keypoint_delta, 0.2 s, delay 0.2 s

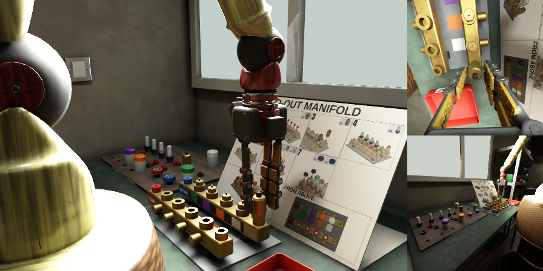R 99 263 591, 0 100 -1, 87 0 49, 36. Base. Camera 1215, -1 22 97, 100 3 0

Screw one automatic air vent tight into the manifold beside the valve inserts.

R500499500538501474462501529 B500500500
